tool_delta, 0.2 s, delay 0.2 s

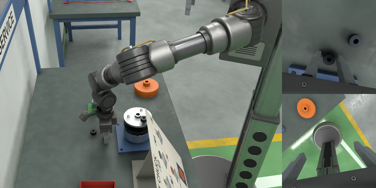R 235 547 1347, 0 100 0, 29 0 96, 110. L -112 938 924, 0 100 0, -15 0 99, 36. Base. Camera 957, 2 61 79, 100 -3 0

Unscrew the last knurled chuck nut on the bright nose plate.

R500500500 L500500473500500513500
